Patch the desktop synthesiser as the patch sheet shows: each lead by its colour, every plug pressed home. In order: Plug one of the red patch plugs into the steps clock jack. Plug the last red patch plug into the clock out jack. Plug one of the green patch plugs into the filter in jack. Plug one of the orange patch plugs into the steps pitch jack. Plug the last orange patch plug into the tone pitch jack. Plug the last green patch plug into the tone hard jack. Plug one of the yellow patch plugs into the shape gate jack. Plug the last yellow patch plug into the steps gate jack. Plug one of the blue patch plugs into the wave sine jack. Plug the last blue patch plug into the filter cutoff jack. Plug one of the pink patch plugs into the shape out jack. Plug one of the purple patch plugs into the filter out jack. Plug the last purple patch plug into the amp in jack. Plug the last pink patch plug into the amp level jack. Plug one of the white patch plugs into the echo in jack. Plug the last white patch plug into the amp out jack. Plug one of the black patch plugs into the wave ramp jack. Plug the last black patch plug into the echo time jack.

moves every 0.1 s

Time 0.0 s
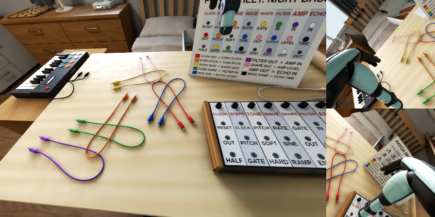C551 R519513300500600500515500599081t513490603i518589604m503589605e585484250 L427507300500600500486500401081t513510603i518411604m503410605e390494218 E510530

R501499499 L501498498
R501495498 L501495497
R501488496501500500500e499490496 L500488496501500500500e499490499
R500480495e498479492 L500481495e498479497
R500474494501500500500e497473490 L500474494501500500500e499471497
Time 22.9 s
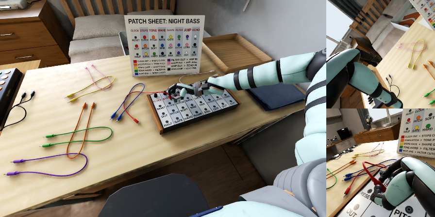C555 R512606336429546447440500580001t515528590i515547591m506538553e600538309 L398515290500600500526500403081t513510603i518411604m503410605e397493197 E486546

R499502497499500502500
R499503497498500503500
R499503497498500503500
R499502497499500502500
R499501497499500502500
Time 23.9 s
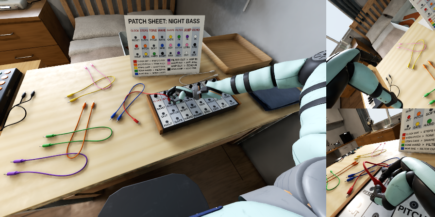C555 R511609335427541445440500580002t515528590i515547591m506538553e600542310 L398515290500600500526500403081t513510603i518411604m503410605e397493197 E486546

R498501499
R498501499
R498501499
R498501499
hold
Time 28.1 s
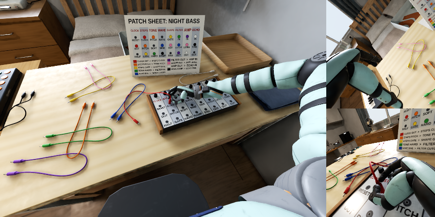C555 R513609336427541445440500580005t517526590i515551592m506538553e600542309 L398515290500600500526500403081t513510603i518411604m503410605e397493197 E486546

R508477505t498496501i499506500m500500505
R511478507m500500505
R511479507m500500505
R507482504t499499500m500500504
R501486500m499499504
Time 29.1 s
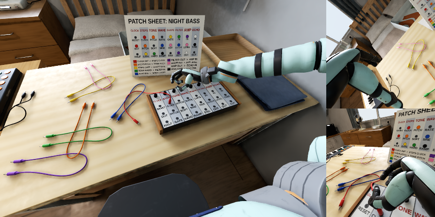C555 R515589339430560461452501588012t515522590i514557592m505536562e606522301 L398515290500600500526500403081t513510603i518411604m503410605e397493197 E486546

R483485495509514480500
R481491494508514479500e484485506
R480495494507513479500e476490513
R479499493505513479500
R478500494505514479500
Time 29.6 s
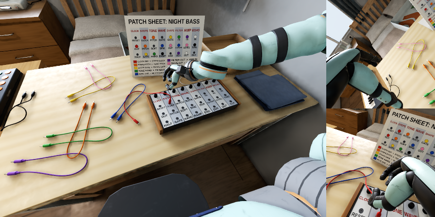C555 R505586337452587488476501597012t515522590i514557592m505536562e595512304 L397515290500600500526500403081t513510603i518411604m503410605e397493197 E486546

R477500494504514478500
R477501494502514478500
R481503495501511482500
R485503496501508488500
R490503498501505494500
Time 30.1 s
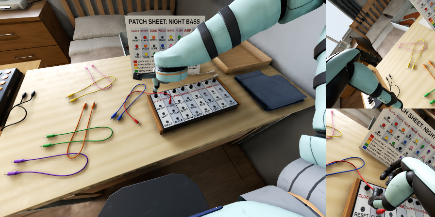C555 R495588335484599499498500600012t515522590i514557592m505536562e564501308 L398515290500600500526500403081t513510603i518411604m503410605e398493197 E486546

R495502498
R498501499
hold
hold
hold
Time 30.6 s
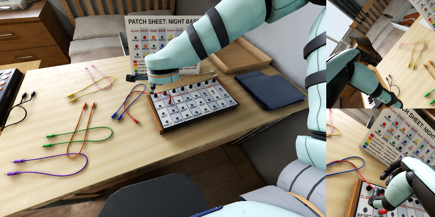C555 R493589335485599500500500600012t515522590i514557592m505536562e560501309 L398515290500600500526500403081t513510603i518411604m503410605e397493197 E486546

B498504496
B494514485
B488527471
B483539459
B480547451
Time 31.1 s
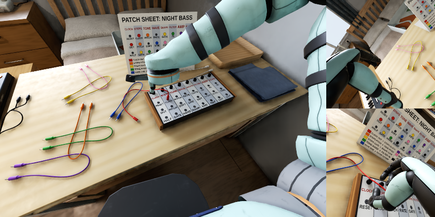C555 R493589334485599500500500600012t515522590i514557592m505536562e558501307 L397515290499600500526500403081t513510603i518411604m503410605e395493195 E486546

R496497496500500499500 B479550448
B480548450
B484540458
B488528470
B494514485
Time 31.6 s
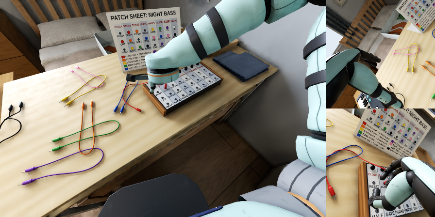C555 R494589336486599500500500600012t515522590i514557592m505536562e562502310 L398516291500600500526500403081t513510603i518411604m503410605e400493199 E486546

hold
hold
hold
hold
hold
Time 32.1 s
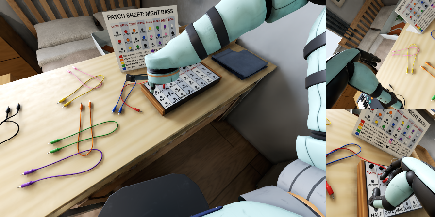C555 R493589335485599500500500600012t515522590i514557592m505536562e560501308 L397515290500600500526500403081t513510603i518411604m503410605e397493197 E486546

hold
hold
hold
hold
R500501503501501498500
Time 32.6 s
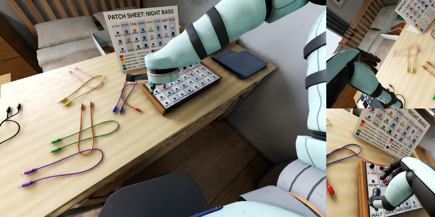C555 R493589335486599500500500600012t515522590i514557592m505536562e560501308 L398515290500600500526500403081t513510603i518411604m503410605e397493197 E486546

R497505511502503494500e485507505
R494511520503506490500e474516509
R491517525504508486500e463522510
R487522524503510483500e454529509
R484526518502511481500e448536506
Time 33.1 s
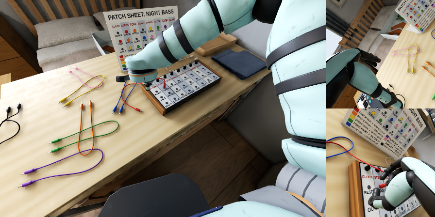C555 R489597346508600505512495599012t515522590i514557592m505536562e544511312 L397515290500600500526500403081t513510603i518411604m503410605e398493197 E486546

R483530508500512480500e446543501
R481531495497513481500e449548496
R480530483495512484500e452547490
R482528475493511487500e459544486
R484524471492510490500e466539484
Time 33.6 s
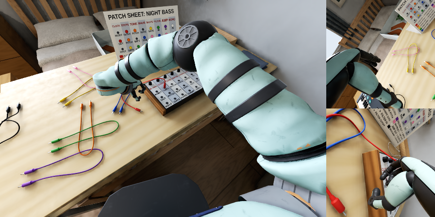C555 R480613342540591491533495594012t515522590i514557592m505536562e518535308 L398515290500600500526500403081t513510603i518411604m503410605e398493197 E486546

R487518472493508493500e474531484
R492512478494505496500e483521488
R497505488497503498500e492511493
R500501496
hold
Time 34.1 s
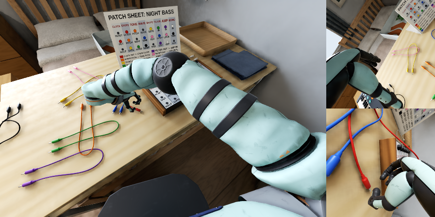C555 R476620332546586479541500591012t515522590i514557592m505536562e509544303 L398515290500600500526500403081t513510603i518411604m503410605e398493197 E486546

hold
hold
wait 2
R502498499
hold
hold
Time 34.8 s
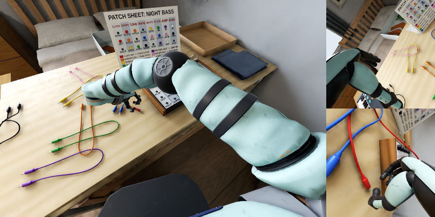C555 R476620332546586480541500591012t515522590i514557592m505536562e510544303 L398515290500600500526500403081t513510603i518411604m503410605e398493197 E486546

R501500499500499501500
R501503499
R501506499
R501509499
R501510499
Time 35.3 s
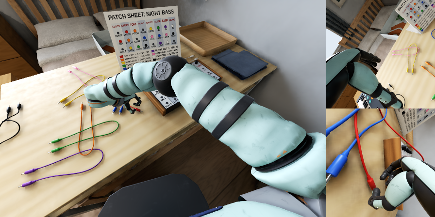C555 R476624332546587480540500591012t515522590i514557592m505536562e509546303 L398515290500600500526500403081t513510603i518411604m503410605e398493197 E486546

R501509499
R502507499
R502505499
R501503499
R501501499
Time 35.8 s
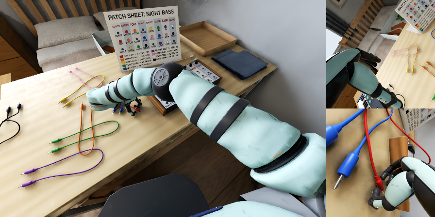C555 R476627332546587480540500592012t515522590i514557592m505536562e509550303 L398515290500600500526500403081t513510603i518411604m503410605e398493197 E486546

hold
hold
Rt500505500i501495500
hold
Ri501495500
Ri500495500
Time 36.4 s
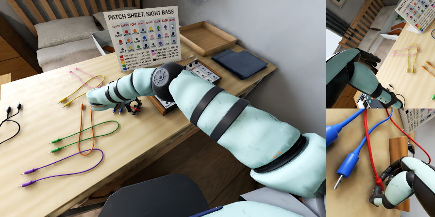C555 R476627332546587480540500592006t515526590i515553592m505536562e509550303 L398515290500600500526500403081t513510603i518411604m503410605e398493197 E486546

Ri500495500
Rt500501500i500495500
Rt500502500i501495500
Rt500501500i500499500
Rt500505497i501494496m500500499
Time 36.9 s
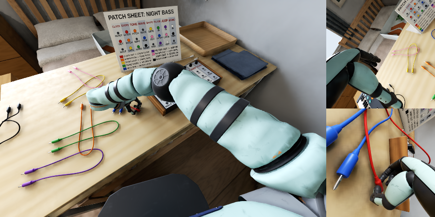C555 R476627332545587480540500592003t515528591i515549592m505536562e509550303 L398515290500600500526500403081t513510603i518411604m503410605e398493197 E486546

Rt502512493i503488492m501500497
Rt503517489i504483488
Rt502513493i503487492m500500497
Rt501510495i502490495m500500497
Rt500507497i501492497
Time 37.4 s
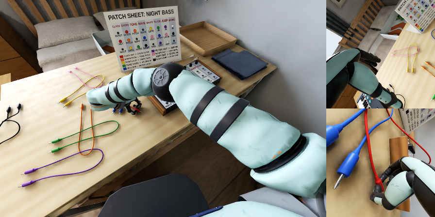C555 R476628332546587480540500592001t515529590i515548591m505536558e509550303 L398515290500600500526500403081t513510603i518411604m503410605e398493197 E486546

Rm500500497
hold
Rt501509496i502491495m500500497
R502495500t501512494i503488493
R503487500t501514493i503486492m500501498e504494504
